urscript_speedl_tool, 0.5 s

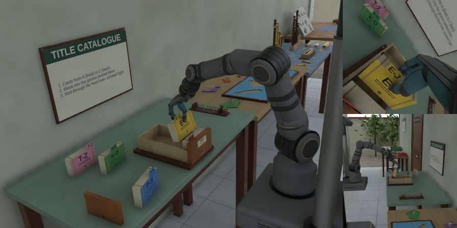R -7 521 1160, 13 99 3, -83 9 55, 25, tips 14 20 104, 17 57 105, 4 57 105. Base. Camera 677, -3 39 92, 100 7 0

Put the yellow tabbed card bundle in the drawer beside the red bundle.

speedl(in_tool([0.013, -0.003, 0.037, -0.02, 0.00, -0.02]), a=5)
rq_move(224)
set_thumb([0.000, 0.000, 0.000])
set_index([0.000, 0.000, 0.000])
set_middle([0.000, 0.000, 0.000])
set_base([0.000, 0.000, 0.000])
